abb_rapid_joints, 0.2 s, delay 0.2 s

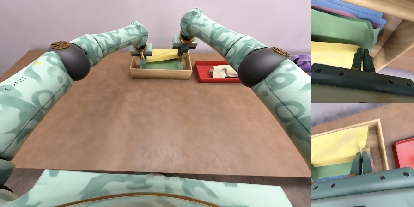R joints 93 5 -78 38 85 -80 -123, 751 -101 105, 45 3 -89, 3 -100 -1, 5. L joints 94 5 -95 37 93 -69 58, 747 105 60, 44 -2 -90, -1 100 -2, 6. Torso joints 259. Base. Camera 170 4 479, 54 3 -84, 6 -100 0
T_ROB_R: MoveAbsJ [92.6,4.7,-78.0,38.5,84.7,-79.5,-123.4], vmax, fine, tool0;
T_ROB_R: g_MoveTo 4.7;
T_ROB_L: MoveAbsJ [93.6,4.8,-95.1,37.4,93.3,-68.7,58.3], vmax, fine, tool0;
T_ROB_L: g_MoveTo 5.6;
Set_torso [258.7];
Set_base [0.0,0.0,0.0];

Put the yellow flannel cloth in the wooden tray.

T_ROB_R: MoveAbsJ [91.5,4.5,-78.0,38.0,92.0,-87.7,-121.6], vmax, fine, tool0;
T_ROB_R: g_MoveTo 4.2;
T_ROB_L: MoveAbsJ [93.8,5.7,-92.4,38.7,101.3,-79.6,59.6], vmax, fine, tool0;
T_ROB_L: g_MoveTo 4.3;
Set_base [0.0,-0.1,0.0];
